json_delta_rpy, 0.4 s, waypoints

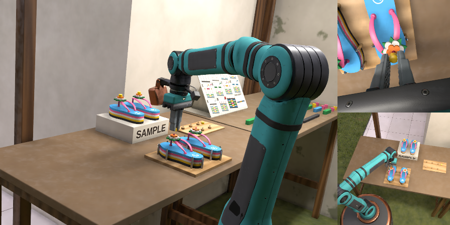R 478 -73 129, 0 0 -100, -33 95 0, 14. Camera -636 732 526, 80 -55 -25, -54 -83 11

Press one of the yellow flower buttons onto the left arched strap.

{"arm": {"position": {"x": 0.7, "y": -1.0, "z": -7.0}, "grip": 0.00}}
